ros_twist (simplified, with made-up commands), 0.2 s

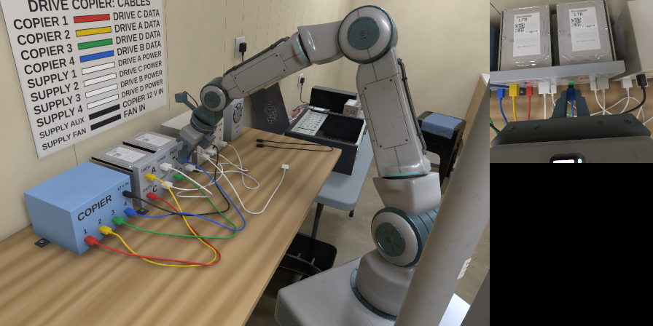R 577 274 99, 38 27 -89, 58 -81 1, 15. Base. Camera -248 565 548, 76 -45 -47, -48 -88 6

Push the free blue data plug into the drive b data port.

twist: {linear: {x: -0.005, y: -0.002, z: 0.002}, angular: {x: 0.00, y: 0.00, z: 0.00}}
gripper: {position: 0.000}
cmd_vel: {linear: {x: 0.000, y: 0.000}, angular: {z: 0.00}}
